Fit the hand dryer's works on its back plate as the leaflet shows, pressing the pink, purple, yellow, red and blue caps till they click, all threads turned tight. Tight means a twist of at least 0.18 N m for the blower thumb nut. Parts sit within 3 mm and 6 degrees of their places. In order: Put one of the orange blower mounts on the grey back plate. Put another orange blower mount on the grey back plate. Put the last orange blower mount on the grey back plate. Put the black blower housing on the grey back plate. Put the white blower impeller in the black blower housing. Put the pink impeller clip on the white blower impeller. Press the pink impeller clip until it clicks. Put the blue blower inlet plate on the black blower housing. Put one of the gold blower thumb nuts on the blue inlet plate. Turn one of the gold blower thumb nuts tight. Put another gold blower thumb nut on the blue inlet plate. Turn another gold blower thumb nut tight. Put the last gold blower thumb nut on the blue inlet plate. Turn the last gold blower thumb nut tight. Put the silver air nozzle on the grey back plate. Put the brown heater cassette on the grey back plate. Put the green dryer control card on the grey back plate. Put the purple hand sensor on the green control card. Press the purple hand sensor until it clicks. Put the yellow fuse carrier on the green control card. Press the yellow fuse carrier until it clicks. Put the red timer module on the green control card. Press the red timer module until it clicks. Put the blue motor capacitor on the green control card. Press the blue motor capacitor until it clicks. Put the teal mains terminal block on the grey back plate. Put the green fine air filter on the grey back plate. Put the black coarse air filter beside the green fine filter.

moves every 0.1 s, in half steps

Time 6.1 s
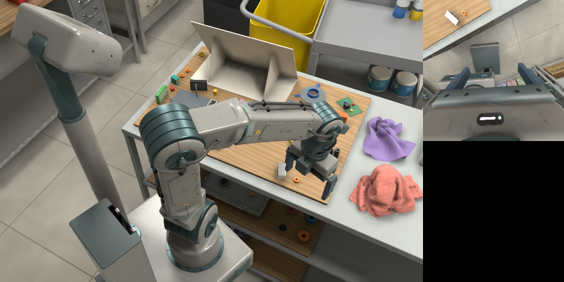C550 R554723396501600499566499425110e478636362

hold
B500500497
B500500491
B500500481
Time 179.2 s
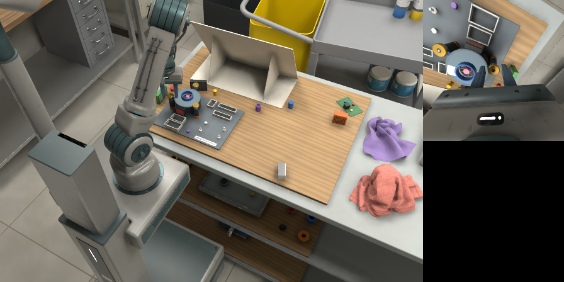C550 R451777537501600501400501503036e467652482

hold
hold
R500500500500502502474
hold
R500500500500500500500
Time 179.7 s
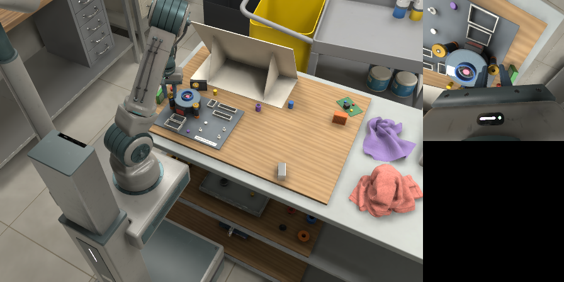C550 R451777537500600501400500504025e467652482

hold
R500500500500506500500
R500500500500534500500
R500500500500564500500
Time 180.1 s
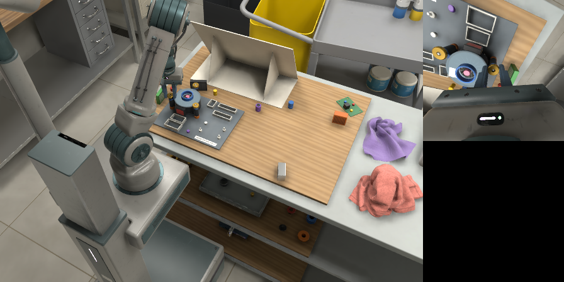C550 R451777537500600500401500514025e466652482

R500500500500588500500
R500500500500604500500
R498500500500608500500
R498500500500608500500
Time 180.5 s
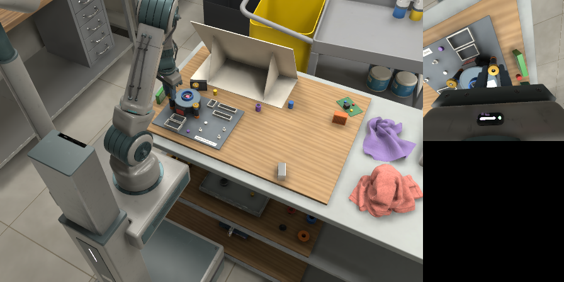C550 R451777537500600501436500577025e459650483

R498500500500608500500
R498500500500610500500
R498500500500610500500
R498500500500608500500
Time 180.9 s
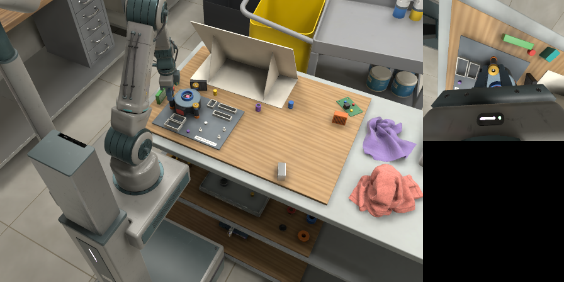C550 R451778537500600500504500600025e451648484

R498500500500608500500
R498500502500608500500
R498500502500608500500
R498500502500610500500e462498509
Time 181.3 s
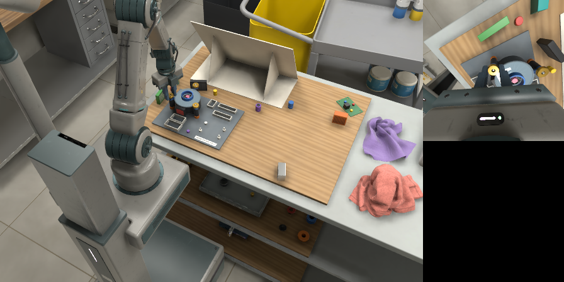C550 R451778537500600500582500557025e445647486

R498500502500610500500
R498500502500608500500
R500500502500608500500
R500500502500610500500
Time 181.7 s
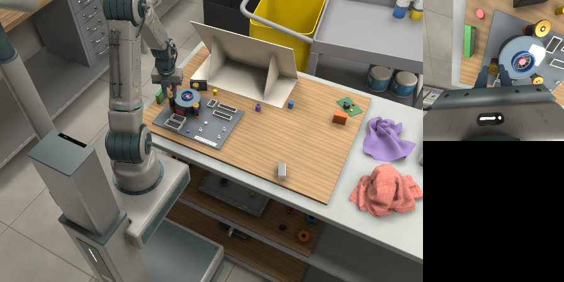C550 R451778537500600500598500478025e437647487

R500500502500610500500
R500500502500608500500
R500500502500608500500
R500500502500608500500
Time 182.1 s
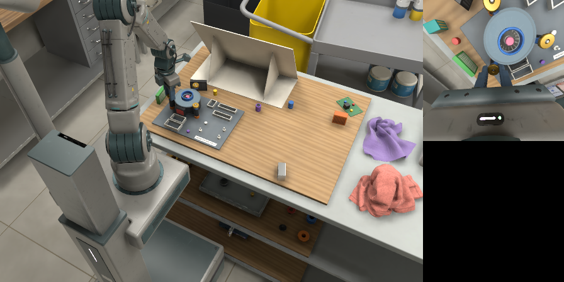C550 R450778537500600500550500413025e431648489

R500500502500610500500
R500500502500610500500
R500500500500608500500
R500500500500608500500
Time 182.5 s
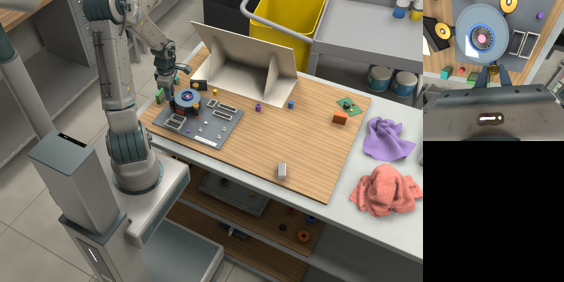C550 R450778537500600500479500402025e424649490

R500500500500610500500
R500500500500608500500e454514511
R500500500500608500500
R500500500500610500500
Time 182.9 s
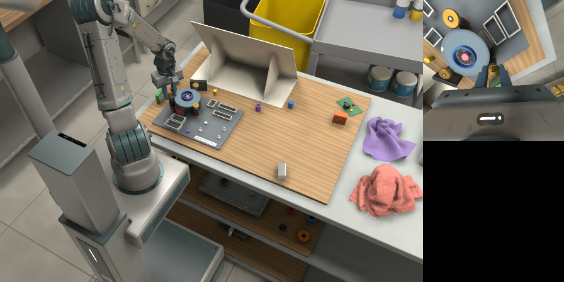C550 R450778537500600500409500458025e415652492

R500500500500610500500
R500500500500606500500
R500500500500594500500
R498500500500576500500
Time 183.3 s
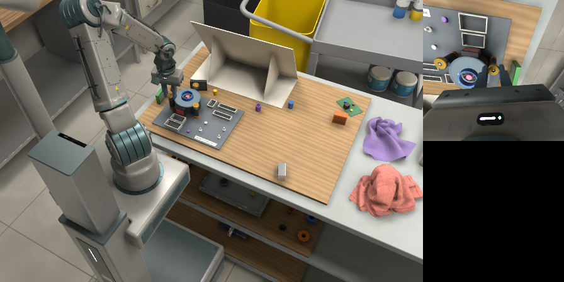C550 R451778537500600500406500535025e406656495

R498500500500544500500
R498500500500516500500
hold
hold
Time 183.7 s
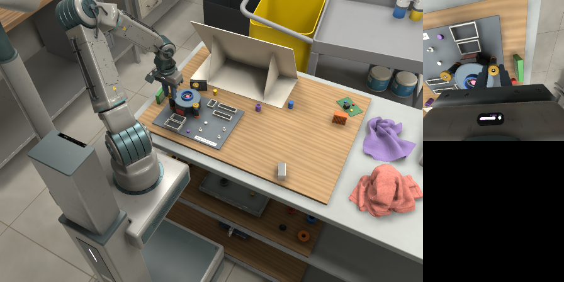C550 R451778537500600500416500554025e403658495

R498500500500498500511
hold
hold
hold
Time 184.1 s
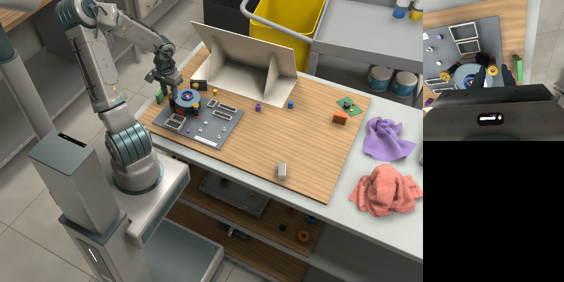C550 R450778537500600500415500553036e403658495

R502500498500494500500
R500500500500468500500
R500500500500438500500
R502500500500412500500
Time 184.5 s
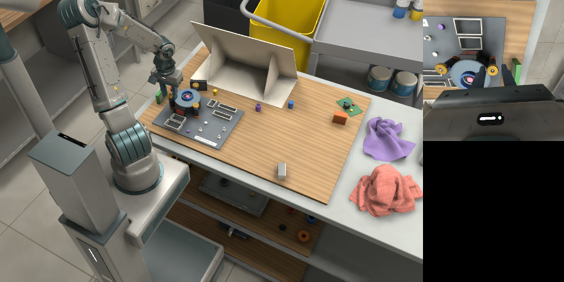C550 R450778537500600500408500538036e406656494

R502498500500398500500
R500498500500392500500
R500500500500390500500
R500500500500390500500
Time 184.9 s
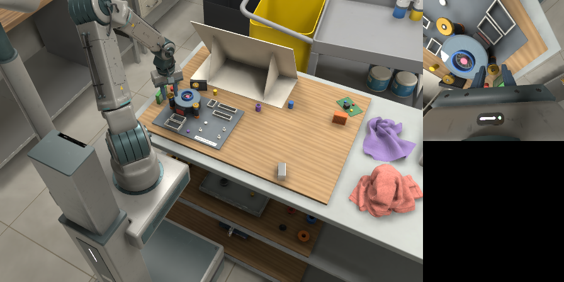C550 R450778537500600500412500453036e415652492

R500500500500392500500
R500500498500392500500
R500500500500390500500
R500500500500390500500
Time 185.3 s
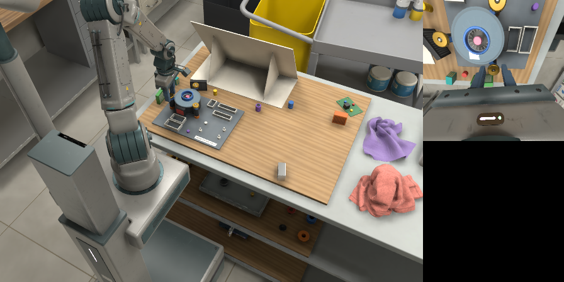C550 R450778537500600500475500403036e424649490

R500500500500392500500
R502498498498392500500
R502498500498390500500
R500500500500390500500
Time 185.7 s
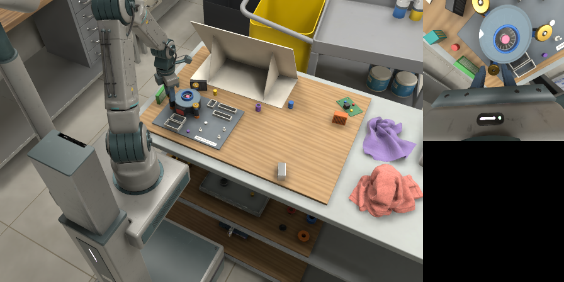C550 R451778537500600500555500416036e432648489

R500500500500392500500
R500500500500392500500
R500500500500392500500
R500500500500390500500
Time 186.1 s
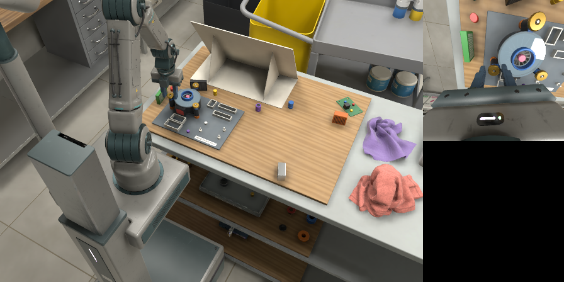C550 R450778537500600500599500484036e438647487

R500500500500390500500e524500495
R500500500500392500500
R500500498498392500500
R502500498498390500500
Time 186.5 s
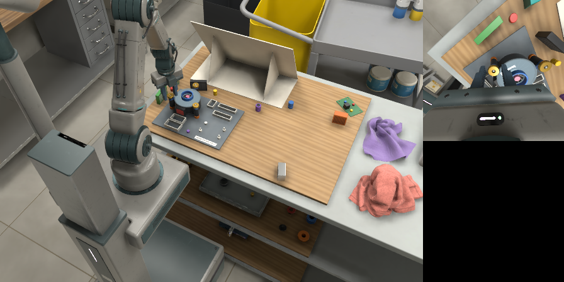C550 R450778537500600500578500562036e444647486

R500500500500390500500
R500500500500392500500
R500500500500392500500
R500500500500392500500
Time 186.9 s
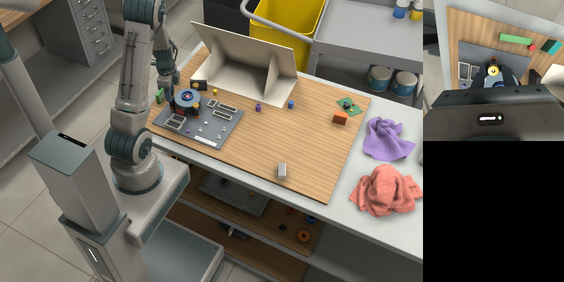C550 R451778537500600500507500600036e452648485

R500500500500392500500
R500500500500390500500
R500500500500390502500
R500500500500392500500
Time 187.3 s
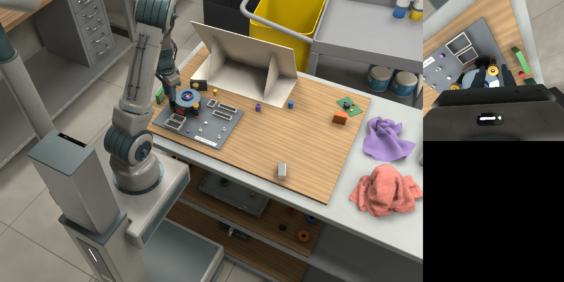C550 R451778537500600500431500572036e460650483

R500500500500394500500
R500500500500404500500
R502500500500422500500e524508495
R500500500500456500500
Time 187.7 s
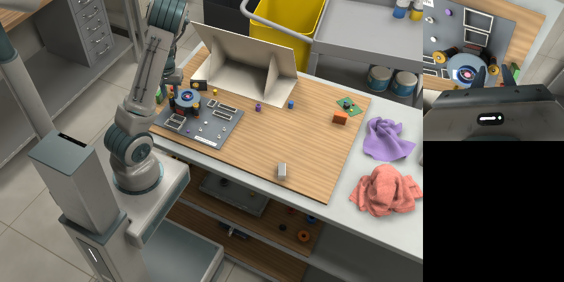C550 R451778537501600501400500509036e466652482

R498500500500486500500
hold
hold
R500500500500500500474
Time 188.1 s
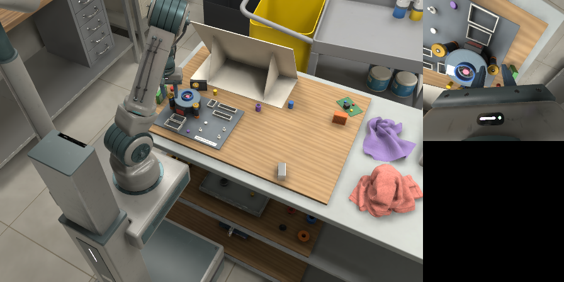C550 R451778537501600501400501503036e467652482

hold
hold
hold
R500500500500518500500
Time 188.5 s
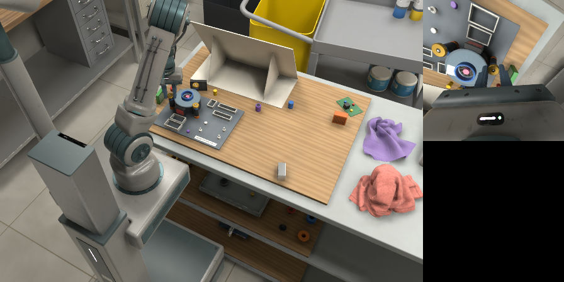C550 R451778537501600501400501504025e467652482

R500500500500550502500
R500500500500580500500
R500500500500598500500
R500500500500606500500
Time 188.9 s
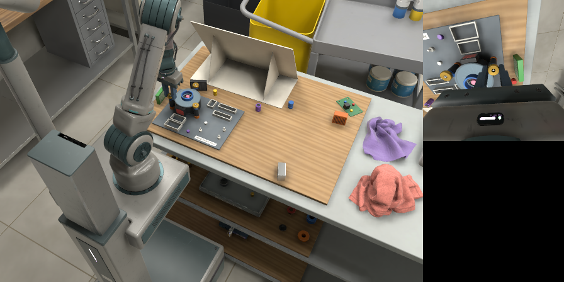C550 R451778537500600500422500562025e462650483

R498500500500608500500
R498500500500608500500
R498500500500608500500
R498500500500610500500
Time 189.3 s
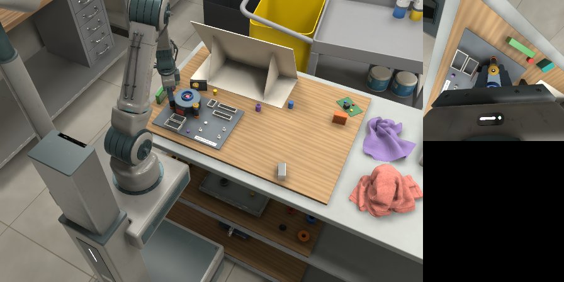C550 R451778537500600500482500598025e454649484

R498500500500610500500
R498500500500608500500
R498500502500608500500
R498500502500610500500
